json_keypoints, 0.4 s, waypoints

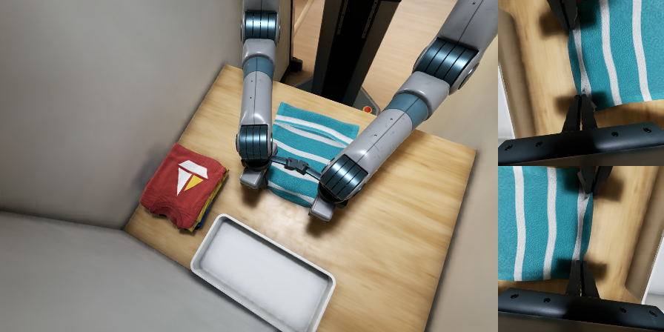R 604 -140 30, 9 3 -100, 99 -15 8, 4. L 628 31 32, 8 -7 -99, -99 15 -9, 5. Camera 789 -23 812, -27 -21 -94, -31 94 -12
{"right": {"points": [593.5, -143.4, 149.8, 592.5, -138.5, 29.3, 615.8, -142.0, 31.3]}, "left": {"points": [619.1, 38.5, 151.4, 615.8, 32.5, 31.0, 640.6, 28.7, 33.1]}}

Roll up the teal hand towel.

{"right": {"points": [540.8, -134.4, 162.2, 569.9, -134.9, 45.3, 588.6, -137.7, 51.7]}, "left": {"points": [564.1, 46.3, 165.1, 588.6, 36.6, 47.3, 613.9, 32.8, 55.9]}}
